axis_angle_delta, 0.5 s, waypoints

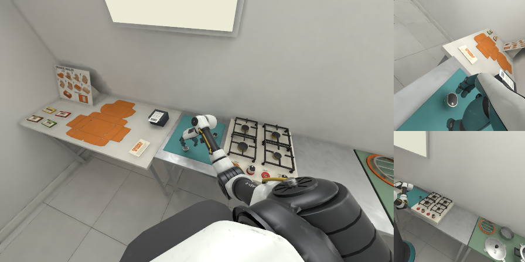R 514 -204 80, 0 0 -100, 52 86 0, 52, tips 15 13 124, 23 80 125, 6 80 126, -10 40 66, -21 39 59. Base. Head -26 49. Camera 62 -37 760, 59 -29 -75, -44 -90 0

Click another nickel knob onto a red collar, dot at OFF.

position: 1.8 2.4 -2.6; rotation: -0.02 -0.01 1.00 9.9; thumb: 0.0 0.0 0.0; middle: 0.0 0.0 0.0; ring: 0.0 0.0 0.0; little: 0.0 0.0 0.0
base: 0.0 0.0 0.0
